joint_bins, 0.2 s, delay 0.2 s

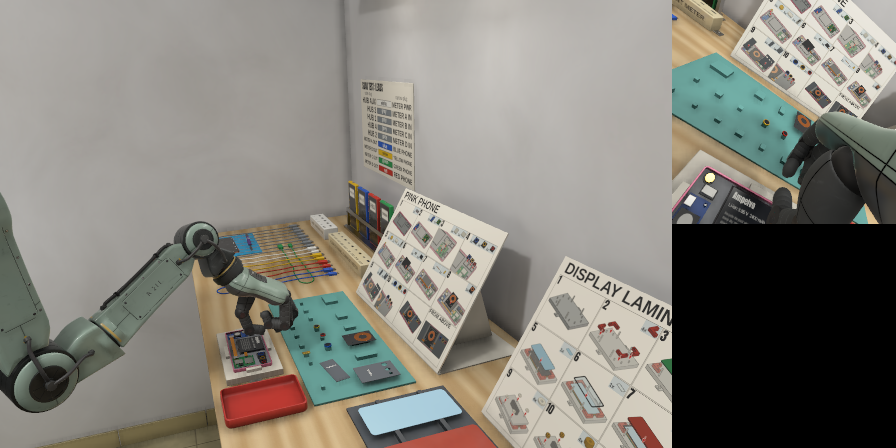R joints -48 1 118 -21 -88 31, 437 316 45, 0 -1 -100, 98 22 0, 6, tips 22 38 129, 24 74 131, 8 52 90, -13 48 80. Torso joints 635. Camera 619 -724 603, -3 96 -29, 100 1 -5

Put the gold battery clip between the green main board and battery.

141 131 120 137 139 117 13 128 128 128 128 128 128 128 128 128 128 128 128 128
